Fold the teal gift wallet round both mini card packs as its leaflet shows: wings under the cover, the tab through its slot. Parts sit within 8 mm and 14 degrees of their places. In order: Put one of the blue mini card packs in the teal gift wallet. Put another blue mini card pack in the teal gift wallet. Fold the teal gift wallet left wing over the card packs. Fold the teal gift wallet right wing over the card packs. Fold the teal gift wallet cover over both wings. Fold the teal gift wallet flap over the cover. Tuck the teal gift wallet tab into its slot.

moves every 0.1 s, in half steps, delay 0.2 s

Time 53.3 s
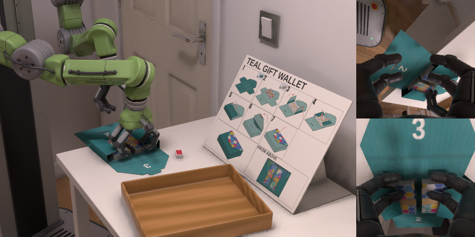C524 R472681606492599512417500445044t518470631i518530630m482530631r482471630e402615619 L457670653518596479592476470043t518530631i518470631m482470630r482530631e409632728

L491528534501538487500
Rm500501501 L492538521501538487500e468496532
L492544509502538487500e480500524
L494544500502538487500e489502518
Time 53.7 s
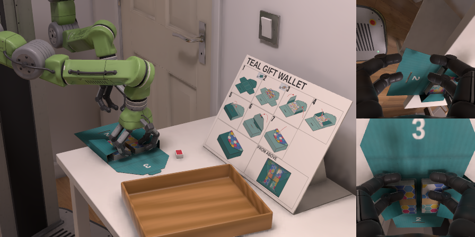C524 R472681606492599512417500445044t518470631i518530630m482530631r482471630e402615619 L456674661520595475578469446043t518530631i518470631m482470630r482530631e400629738

Rr500498501e498494501 L494542495501538487500
L496536495501536487500
L497520497500524492500
hold
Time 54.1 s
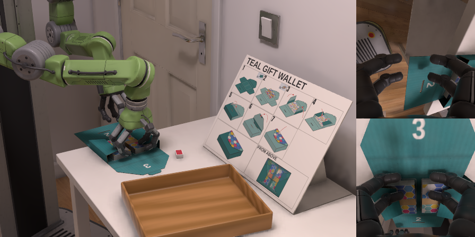C524 R472681606492599512417500445044t518470631i518530630m482530631r482471631e402615619 L455683661521593471558464427043t518530631i518470631m482470630r482530631e397629741

hold
hold
hold
L504508491
L511514482
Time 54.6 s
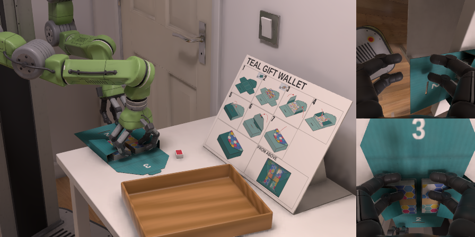C524 R472681606492599511417500445044t518470631i518530630m482530631r482471631e402615619 L454685661521593469551463423043t518530631i518470631m482470630r482530631e396628742

L522510475
L528500475500498500500
L523482485502488501500
L513468496505476503500
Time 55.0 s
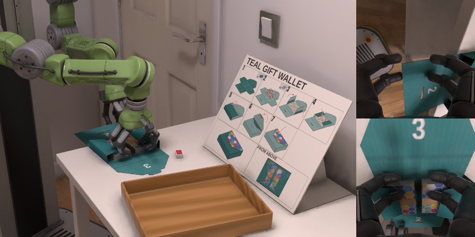C524 R472681606492599511417500445044t518470631i518530630m482530631r482470631e402615619 L458687657521593469552463423043t518530631i518470631m482470630r482530631e398630739

Rr500497501 L509456502507468504500
L511452501509464508500
L516450499509462510500
Rm500501500 L519452494509460510500
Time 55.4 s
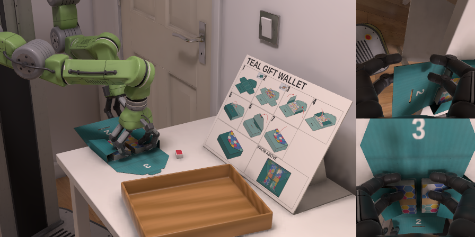C524 R472681606492599511417500445044t518470631i518530630m482530631r482470631e402615619 L461680656523594476565467432043t518530631i518470631m482470631r482530631e402632734

L524454491509460510500m500501500
L529458485507460510500
L529464479505462511500m500502500
L529470471505460511500
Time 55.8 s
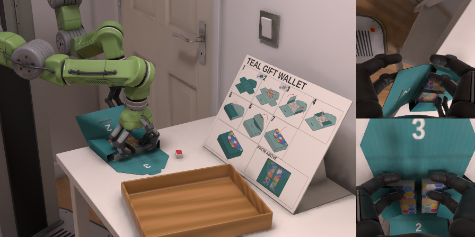C524 R472681606492599512417500445044t518470631i518530630m482530630r482470630e402615619 L466671655521597487584475451043t518530631i518470631m482469631r482530631e409633725

Rm500501501r500498502 L528480467505460511500
L527490463505462511500
L526498461503462512500m500502500
L528502461501460512500
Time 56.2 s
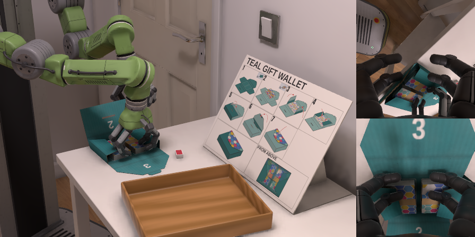C524 R472681606492599512417500445044t518470631i518530630m482530630r482470630e402615619 L472666650516599496596484476043t518530631i518470631m482470631r482530631e418632712

L527508463499460513500
L524514466499462513500
L516522475499466511500
L511528480499470511500
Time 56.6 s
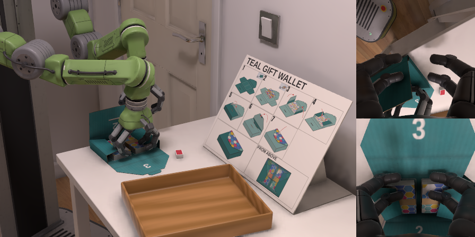C524 R472681606492599512417500445044t518470631i518530630m482530631r482470631e402615619 L477667642507600500600493503043t518530631i518470631m482471631r482530631e427630700

L507530488498478507500
R499500498500502500500r500498501 L504528493497486503500
R506490484498510499500 L501524496498494501500
R516476468498520499500t500504499i500497500m500497500r500502500 L499520498m500499500
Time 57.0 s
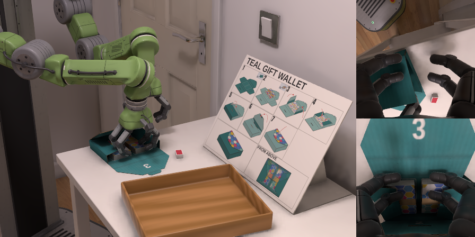C524 R472681606492599512417500445044t518470631i518530630m482530631r482470631e402615619 L480673638500600501597500522043t518530631i518470631m482471630r482530631e432632694

R520472461496528499500t500506499i500495500m500495499r500506499 L499514498
R517476464496534501500m500494499r500508499 L500512500
R510484470496538501500i500495500m500495499 L498510501m500498501
R508486477496538501500t500502500i500496500m500496500r500504500 L498508501
